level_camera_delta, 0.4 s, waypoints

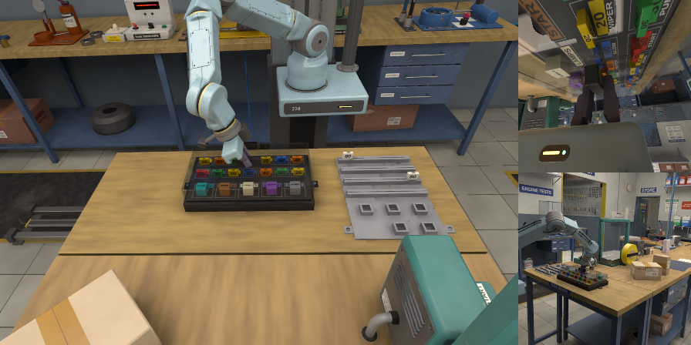R -55 529 662, 42 91 -1, 2 0 100, 15. Base. Camera 1485, -3 66 75, 100 5 0

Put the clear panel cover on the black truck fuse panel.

R499510500500500500486 B500500500
